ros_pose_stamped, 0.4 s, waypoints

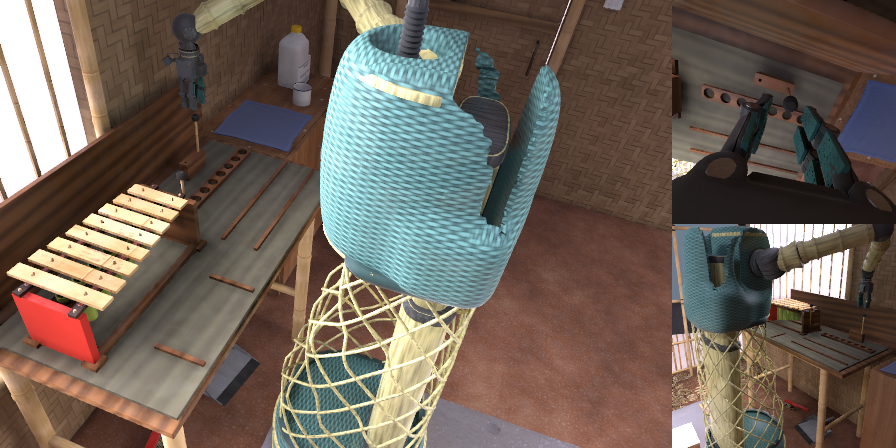R 748 -360 279, -1 0 -100, -5 -100 0, 40. Base. Camera -58 1007 1084, 16 -75 -64, -95 -28 10
pose: {position: {x: 0.7475, y: -0.3600, z: 0.2786}, orientation: {x: -1.000, y: 0.023, z: 0.004, w: 0.001}}
gripper: {position: 0.0404}
base: {forward: 0.0000, left: 0.0000, turn_left: 0.000}

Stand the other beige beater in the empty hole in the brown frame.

pose: {position: {x: 0.7523, y: -0.3690, z: 0.2586}, orientation: {x: -1.000, y: 0.024, z: 0.001, w: -0.003}}
